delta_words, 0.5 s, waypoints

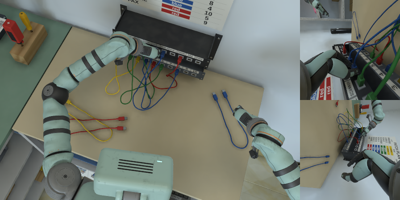R 369 973 407, 43 74 51, -77 0 64, 14, tips 13 21 104, 13 58 105, 5 36 62. L 50 1012 692, 24 72 65, -93 -1 36, 2, tips 18 -30 104, 14 -51 105, 6 -38 53. Base. Camera 1219, 3 91 42, 100 -3 0

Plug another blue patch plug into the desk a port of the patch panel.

R right 1 down 1 away 2 tipaway 0 open 1t500500500i500500500m500500500 L left 2 down 1 near 8 tipaway 0 open 5t500503501i499495500m500500500 B500500500
